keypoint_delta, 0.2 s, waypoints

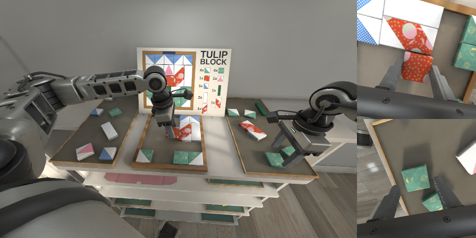R 331 358 232, 0 100 0, 9 0 100, 61. L -23 363 341, 20 98 -1, -6 0 -100, 48. Base. Head 29 42. Camera 412, 0 67 74, 100 0 0

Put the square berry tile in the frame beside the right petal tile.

R499508500 L499502500501500512499500488 B500500500 E497500
